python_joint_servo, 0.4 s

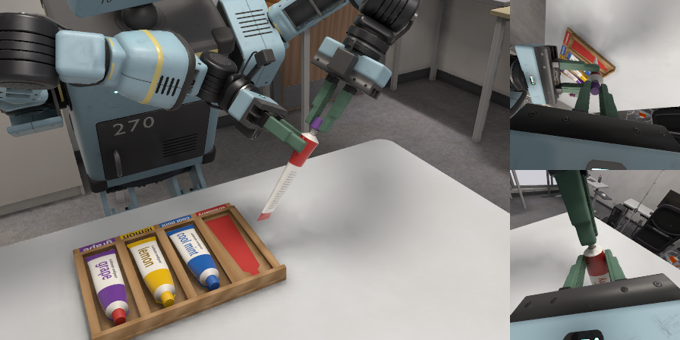R joints 146 0 -105 109 -141 70 -106, 514 148 180, 84 39 -37, 54 -69 49, 36. L joints -13 138 49 93 154 -66 143, 520 177 217, 0 -58 -82, 91 34 -24, 17. Torso joints 382. Base. Camera 1117 -204 553, -78 35 -51, 43 90 -5
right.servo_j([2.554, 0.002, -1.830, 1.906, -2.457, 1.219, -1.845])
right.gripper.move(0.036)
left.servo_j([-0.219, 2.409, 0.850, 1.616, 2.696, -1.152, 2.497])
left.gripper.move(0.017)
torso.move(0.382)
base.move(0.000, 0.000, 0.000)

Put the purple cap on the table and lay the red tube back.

right.servo_j([2.553, 0.000, -1.832, 1.906, -2.456, 1.218, -1.848])
right.gripper.move(0.030)
left.servo_j([-0.252, 2.373, 0.924, 1.596, 2.648, -1.204, 2.529])
left.gripper.move(0.009)
torso.move(0.383)
